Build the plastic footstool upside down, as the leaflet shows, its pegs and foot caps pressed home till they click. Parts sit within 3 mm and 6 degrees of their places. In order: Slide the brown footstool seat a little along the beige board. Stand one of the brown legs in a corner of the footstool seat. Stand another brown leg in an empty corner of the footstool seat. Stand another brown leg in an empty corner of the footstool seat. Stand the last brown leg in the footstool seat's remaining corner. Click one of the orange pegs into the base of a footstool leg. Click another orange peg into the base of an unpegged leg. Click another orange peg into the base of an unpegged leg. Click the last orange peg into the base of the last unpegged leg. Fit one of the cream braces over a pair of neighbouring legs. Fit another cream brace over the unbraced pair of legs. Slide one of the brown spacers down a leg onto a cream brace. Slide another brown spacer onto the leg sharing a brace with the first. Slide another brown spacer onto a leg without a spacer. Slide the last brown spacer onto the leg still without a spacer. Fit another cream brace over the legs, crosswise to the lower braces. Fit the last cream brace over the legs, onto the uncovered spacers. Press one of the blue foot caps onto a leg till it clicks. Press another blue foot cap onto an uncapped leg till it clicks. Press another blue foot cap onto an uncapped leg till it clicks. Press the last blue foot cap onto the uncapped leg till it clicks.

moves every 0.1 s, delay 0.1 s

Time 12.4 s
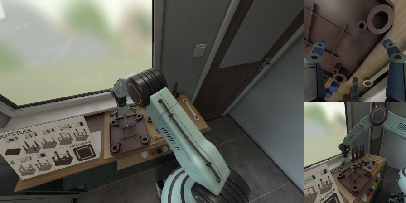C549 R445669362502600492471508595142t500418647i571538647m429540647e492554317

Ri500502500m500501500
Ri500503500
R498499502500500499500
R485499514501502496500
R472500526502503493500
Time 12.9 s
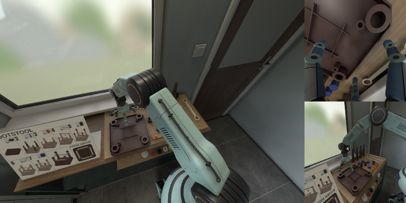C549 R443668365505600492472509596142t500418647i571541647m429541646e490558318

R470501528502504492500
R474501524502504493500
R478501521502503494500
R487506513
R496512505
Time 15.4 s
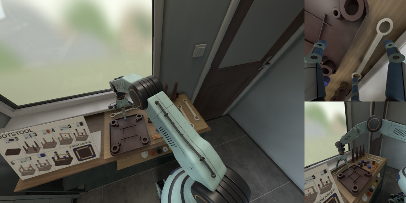C549 R442667377496599489472509596142t500418647i571541647m429541646e493564324

R511498510498499507500
hold
R500500500
hold
R500502500
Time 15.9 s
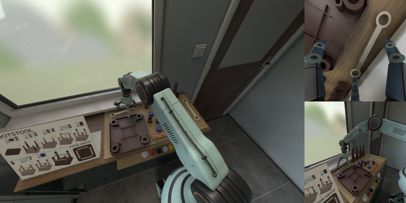C549 R445666380490599488470509595142t500418647i571541647m429541646e497563326

R499510501
R498518501500499501500
R498518500
R500513500500500500500
R501507499
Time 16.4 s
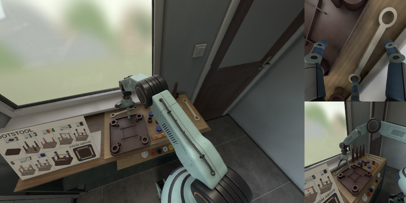C549 R445674380489599487470509595142t500418647i571541647m429541646e496568327

R501502496
R503500490
R505500483
R506499480
R505499482
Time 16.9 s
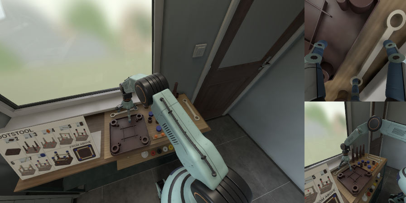C549 R447674374489599488470509595142t500418647i571541647m429541646e496562325

R503498491
R500496500
R499488503
R500481502
R500485501
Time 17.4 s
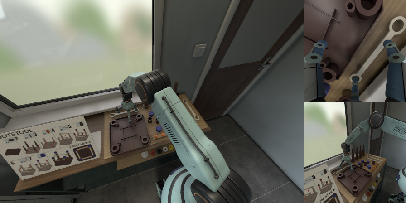C549 R447669372489599488470509595142t500418647i571541647m429541646e497558323

hold
hold
hold
R501488501500499500500t500512500i490494500m511494500
R502474502500497500500
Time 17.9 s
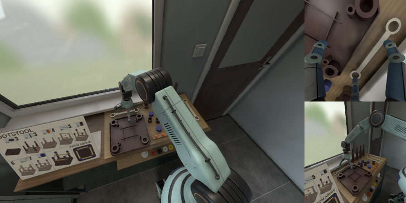C549 R447666372490599487469509595142t500420647i569540647m431540647e498556322

R510464508502492499500t500511500i491495500m510494500
R520461515503486498500t500507499i492495499m509495499
R527460521503484497500t500506500i491495500m510494500
R529462524502485498500t500505500i491495500m510494500
R530464524503485498500t500506500i490495500m511494500
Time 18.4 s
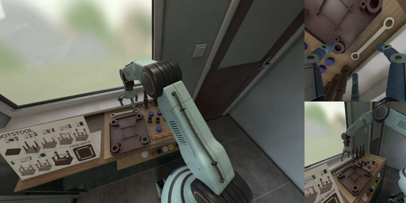C549 R458645381495599490448505585109t500435647i554531647m448530647e505547321

R530464523503485498500t500507500i491495500m510494500
R531462523503484498500t500508500i491495500m510494500
R532463523503484498500t500508500i491494500m510494500
R531465522504485499500t500508500i490494500m510494500
R529469519504485499500t500508500i490494500m510494500
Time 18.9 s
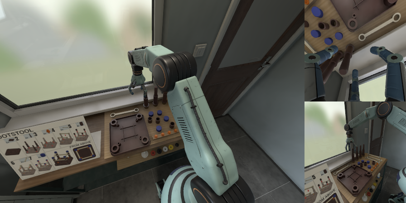C549 R475625394499600496425502567080t500446647i540523647m462522647e514541321

R521481513503487499500t500508500i489494500m511494500
R511494507502491499500t500511500i489494500m505498500
R504500503501495500500t500512500i495497500m505498500
R501500501501498500500t500512500i495497500m503498500
Rt500502499i497498499
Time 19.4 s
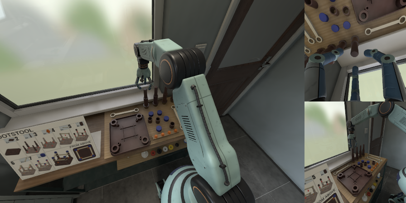C549 R482620398500600500416500555053t500462647i529517647m472517647e517539321

Rt500508497i486492495m513492495
R500501500t500505500i495497500m504497500
R500507499t500503501i497498501m503498501
R500515498t500502501i500500502m500500502
R500521499t500504501i497498501m503499501
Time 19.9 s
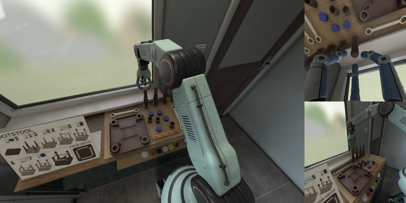C549 R482623398500600500416500555039t500468647i522512647m478512647e517540321

R500522500t500505500i495497500m505498500
R500521500500501500500t500505500i495497500m504498500
R500517499t500506500i495497500m505497500
R500509500500500500500t500505500i495497500m504497500
Rt500505500i495497500m505497500
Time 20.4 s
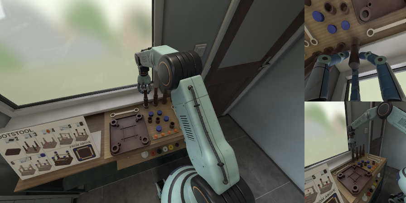C549 R482633398500600500417500555024t500476647i515509647m484509647e516542323

Rt500505500i497498500m502498500
Rt500507497i491495495m509495495
Rt500513494i483490489m517490490
Rt500517491i477487484m523487485
R500498500i479488486m522488486
R500488500m521488486
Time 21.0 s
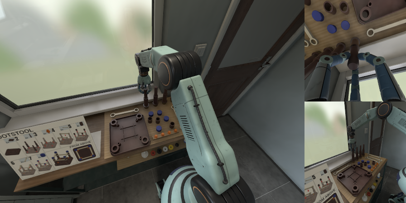C549 R482633398500600500417500555019t500478646i513508646m486509646e516542323

R500478499500499500500
R496475497500496500500
R490478493500493500500
R476485483499489499500
R463490474499486499500
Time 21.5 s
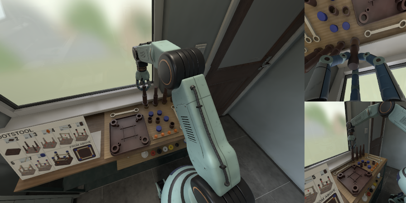C549 R476622394500600500411501546019t500478646i513508646m486509646e514539319

R457495469500486500500
R456497468500486500500
R457497469499486500500
R457498470499487500500
R457498470500487500500
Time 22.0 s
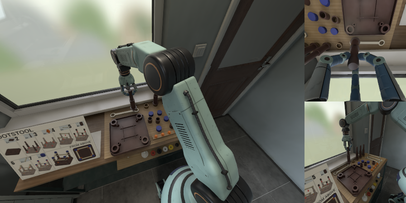C549 R453620377501600500402502521019t500478646i513508646m486509646e504537311

R457497469500486500500
R457496469499486500500
R457497469499487500500
R458499471500487500500
R461501472500486500500
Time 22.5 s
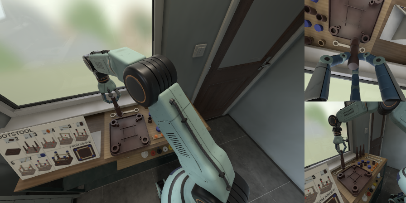C549 R430618360502600500400502496019t500478646i513508646m486509646e493540304

R471503479499487500500
R485505490499491500500
R495504496500495500500
hold
hold
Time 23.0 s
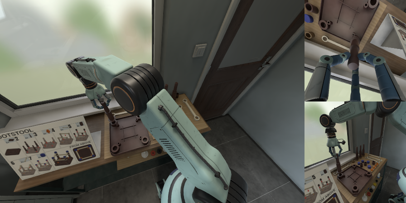C549 R421620353503600500402503481019t500478646i513508646m486509646e488543302

hold
R500507501499500500500
R499515501
R499517501499500500500m520487487
R500516500
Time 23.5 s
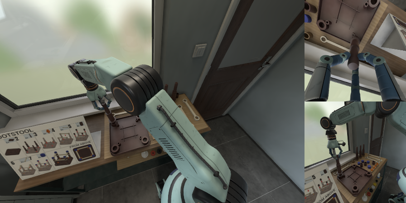C549 R421625354503600499402503481019t500478646i513508646m486509646e487545303

R501516499
R500515500
R500509500
hold
hold
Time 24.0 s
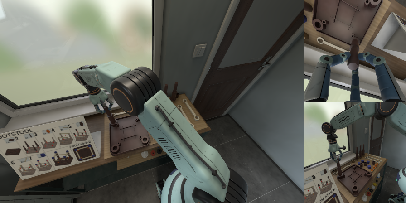C549 R421631354503600499402503481020t500478646i513507646m486508646e486546304

hold
Rt500509496i489493494m510493494
Rt500501500i499500500m501500500
Rt500498500i502501500m498501500
Rt500496500i503502500m497502500
Rm497502500
R500501500i502501500
hold
Rt500502500i505503500m497502500
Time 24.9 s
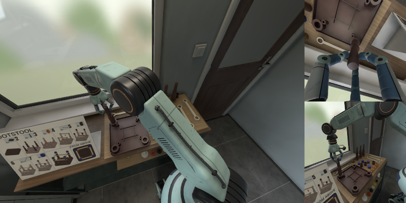C549 R421631354503600499402503481028t500473646i516509646m482511646e486546304

hold
Rm497501500
hold
hold
R500487500t500494500i506503500m494503500
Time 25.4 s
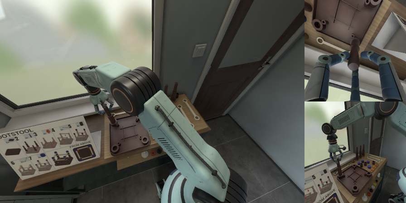C549 R421631354503600499402503481033t500475646i521512646m479512646e486546304

R501474501
R510470506i505503500m495503500
R521474513
R533482521
R542493526500500500500
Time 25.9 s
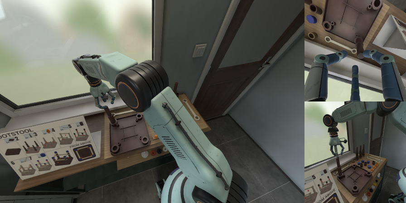C549 R429618359503600499402502481045t500469646i527515647m473515646e493540304

R547498529
R546499528500501500500
R547500528
R547501529500500500500
R547501529
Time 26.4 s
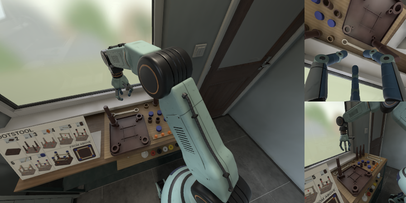C549 R455618375502600499402501481046t500469646i527515647m473515646e506534309

R547500529501500500500
R545500528
R547499529
R547499529500500500500
R545500528500500501500
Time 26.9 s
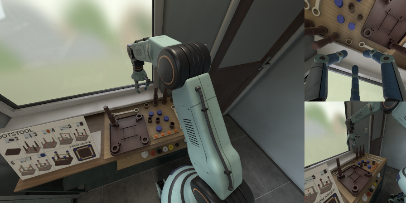C549 R481617391501600499402501481046t500469646i527515647m473515646e517534316

R546502528
R543502527
R535505521501501500500
R523507514
R512504507
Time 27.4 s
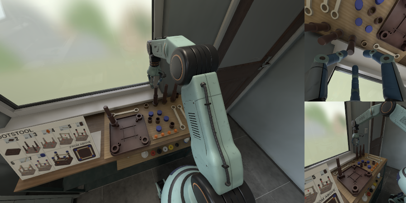C549 R501620404500600500402500482046t500469646i527515647m473515646e525538322

R503502502
hold
hold
R501507499t500504500i496498500m504498500
R502515499
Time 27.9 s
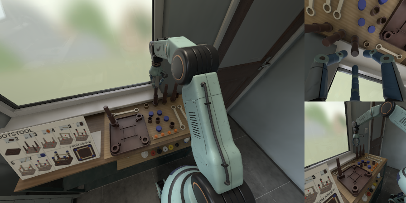C549 R502621404500600500402500482045t500470646i526515647m474515646e526538323

R501521500t500504500i496498500m504498500
R500522500t500504500i496498500m504498500
R500521500t500504500i496498500m504498500
R500517499t500504500i496497500m504498500
R500510499t500504500i496497500m504498500
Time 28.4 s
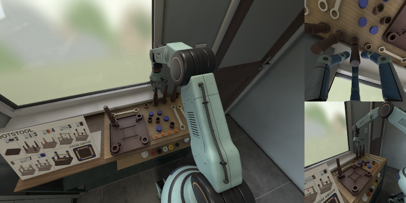C549 R503632404500600500402500482031t500477646i520512647m480512647e525541325

R500502500t500504500i496497500m504497500
Rt500504500i496498500m504497500
Rt500504500i496498500m504497500
Rt500499500i495498500m500500499
Rt500505498i492496496m508495496
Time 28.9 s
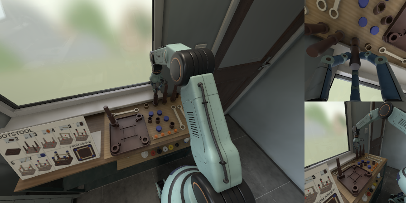C549 R503633404500600500402500482023t500480647i516509647m483510647e525541325

R500498500t500512494i485491491m516490491
R500489500t500513494
R499478499500499500500
R495473493500497500500m515492492
R488473484500496500500t500513494m516491491
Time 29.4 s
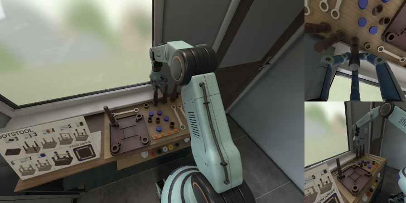C549 R502625403500600500402500480020t500481646i514508646m484509646e525538322

R479481471500496500500t500514493i484491490m518490489
R471489460499495500500t500516492i482489489m520488488
R468494456499495499500t500517492i481489488m521488488
R469496456499496499500
R468497456499496500500m520487488
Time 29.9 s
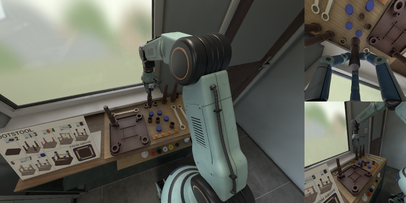C549 R487619382501600500404501472020t500481646i514508646m484509646e521527308

R468497455499496500500
R468498456499497500500
R469498456499497501500
R468498456499496501500
R469498456499497500500
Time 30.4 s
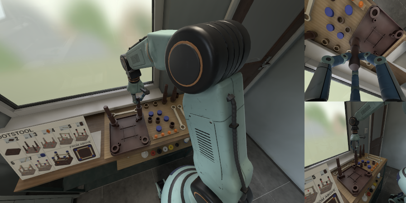C549 R469618358501600500406500465020t500481646i514508646m484509646e518520295

R469498456499497500500
R470498456499497500500
R470498456500496500500
R470499456500496500500
R469499455499497500500
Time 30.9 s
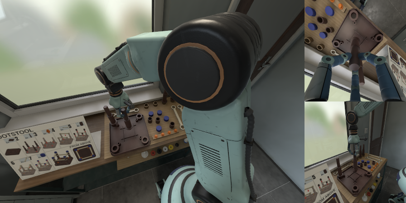C549 R452617333502600500409501459020t500481646i514508646m484509646e514517285

R469499455499497500500
R470500455499495500500
R472502458499495501500
R479505468499495501500i482488488
R486507478499495500500
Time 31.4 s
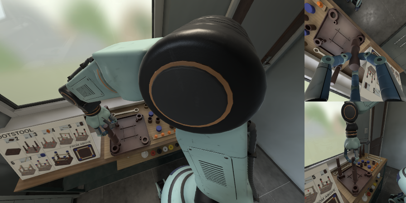C549 R437618310502600500412501452020t500481646i514508646m484509646e508517279

R493505489
R498501497
hold
hold
R500508500501500501500
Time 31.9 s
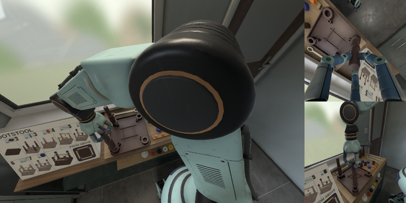C549 R436619307502600499413501450020t500481646i514508646m484509646e506517278

R501515499
R501517499501500501500m519486488
R500516499
R500517499
R500515500
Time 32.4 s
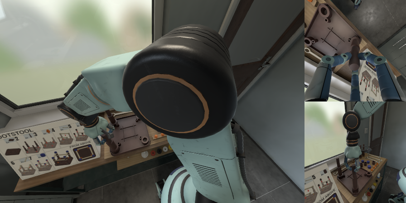C549 R436628306500600500413501450020t500481646i514508646m484509646e504519279

R500509500
hold
R501500500
hold
Rt500513494i487491492m515489491
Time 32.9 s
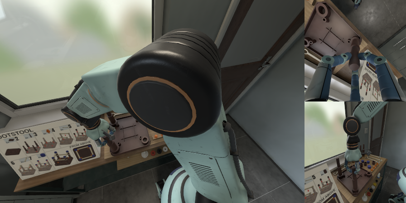C549 R436630307500600501413500450020t500481646i514508646m484509646e503519279

Rt500504499i495497498m505496498
Rt500499500i501501500m499500500
Rt500497500i503502500m497502500
R500501500t500496500i504502500m496502500
hold
Rt500499500m498501500
Ri502502500m499501500
Rt500499500i502502500m499501500
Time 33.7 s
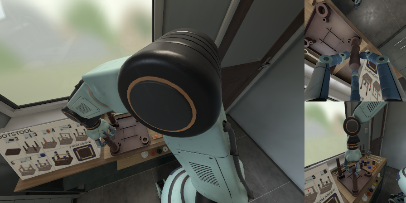C549 R436631307500600500413500450031t500476646i520512646m479512646e503520279

Ri502502500
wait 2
Ri501500500
R500498500t500494500i506503500m495503500
R500488500
R501477501
R507472508500503500500
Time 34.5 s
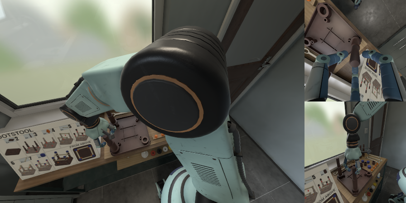C549 R436626307500600501413500450044t500470647i526515646m474514647e505518278

R514472517500506500500m499501500
R523481528500507500500
R531490536500506499500
R534496540500506499500
R533497539500506500500
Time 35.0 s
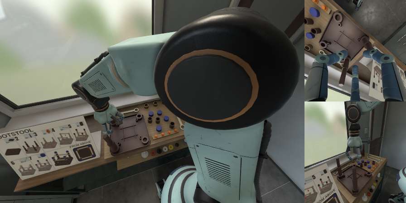C549 R449617322500600500408500460045t500470647i527515646m474515647e515515281

R534498539500505500500
R534499539500505499500
R533500540501506499500
R533501540501506499500
R534501540501505500500
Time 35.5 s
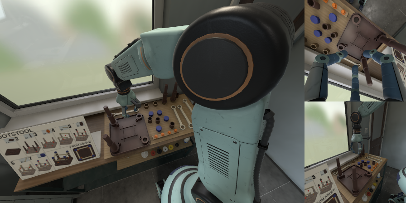C549 R468616344500600500404500471045t500470647i527515646m474515647e521515287

R533502539500505500500
R532501539500506499500
R532501539501506499500
R533502540501505500500
R532502539501505500500
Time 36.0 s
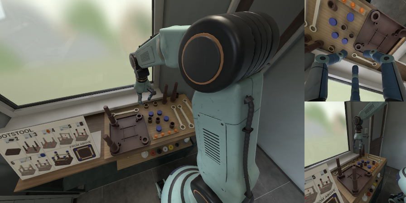C549 R486617366500600499402500480045t500470647i527515646m474515647e524519297

R533501540501506499500
R533501540500506499500
R532501539500505500500
R533501540501505500500
R534501541501506500500
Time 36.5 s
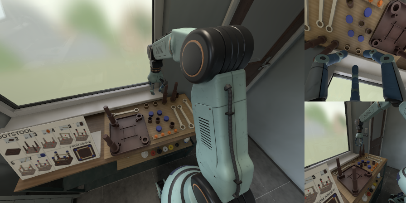C549 R504617388500600499400500491045t500470647i527515646m474515647e528526310

R533502540501506500500
R532503539501506499500
R530504537500506499500
R524505528500506500500
R516506518501506500500
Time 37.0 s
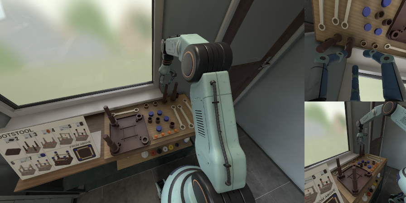C549 R520619408500600499400500502045t500470647i527515646m474515647e534538324

R508504509
hold
hold
hold
R500507499t500505500i496498500m504497500
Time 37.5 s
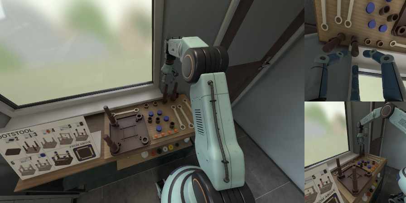C549 R523620411500600500400500505045t500470647i527515646m474515647e535540326

R501515499
R500521499t500505500m504498500
R500523500t500505500i496498500m505498500
R500521500t500505500i496498500m505498500
R500516500t500505500i496498500m504497500
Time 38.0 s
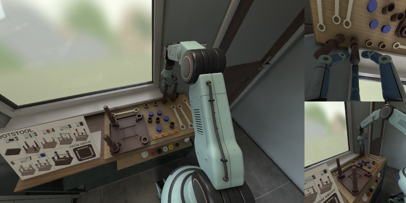C549 R523630410500600500400500505032t500477647i521513646m480512647e534543328

R500509499t500505500i496498500m504497500
R500503499t500505500i496498500m504497500
Rt500505500i496498500m505498500
Rt500499500i496497500m500500499
Rt500504498i495497498m506497497
Rt500511494i488492493m514492492
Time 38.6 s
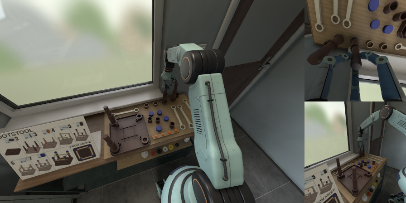C549 R523633410500600500400500505023t500481647i517510647m483510647e534543328

R500498500t500514493i486492491m517490491
R500488500t500513494i486492492
R499478500m515491492
R493474495
R485476488i485491492m516490491
